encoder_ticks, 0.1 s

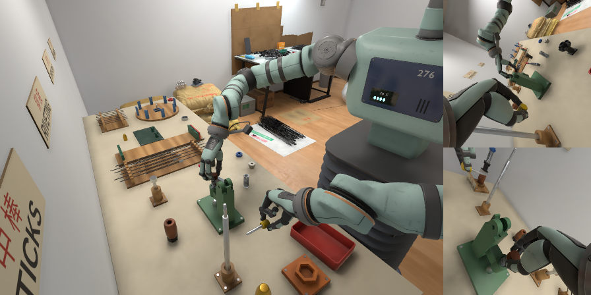R joints 39 64 -36 108 74 -68 52, 518 -260 135, -2 8 -100, 97 26 0, 17, tips 13 25 105, 18 53 106, 3 55 105. L joints 82 41 -83 86 120 -31 -48, 535 -26 162, 28 -22 -93, 9 97 -21, 4, tips 13 -28 104, 14 -52 105, 5 -38 52. Torso joints 254. Camera 806 206 578, -48 -70 -53, -81 58 -4
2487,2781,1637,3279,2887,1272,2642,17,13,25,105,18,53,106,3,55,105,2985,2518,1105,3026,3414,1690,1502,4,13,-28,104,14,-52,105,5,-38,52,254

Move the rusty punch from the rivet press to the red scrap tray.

2487,2782,1637,3279,2888,1272,2641,2,14,35,102,17,46,104,4,53,104,2985,2518,1105,3026,3414,1690,1502,0,14,-36,102,15,-44,102,5,-38,52,254
